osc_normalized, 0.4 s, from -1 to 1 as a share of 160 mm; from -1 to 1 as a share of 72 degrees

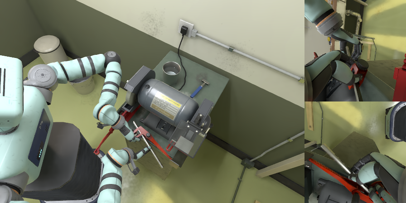R 539 -2 7, 84 52 -18, -21 0 -98, 6, tips 13 31 104, 17 50 105, 3 50 105. L 479 62 15, 42 29 -86, -55 83 2, 10, tips 12 -28 103, 18 -50 103, 3 -52 104. Camera 520 -259 842, 4 52 -85, 100 -3 3

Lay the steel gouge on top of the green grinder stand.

[0.124, -0.209, -0.010, -0.014, -0.005, 0.001, 1.00, 0.000, 0.000, 0.000, 0.000, 0.000, 0.000, 0.000, 0.000, 0.000, 0.000, 0.000, 0.000, 0.000, 0.000, 0.000, 1.00, 0.000, 0.000, 0.000, 0.000, 0.000, 0.000, 0.000, 0.000, 0.000]
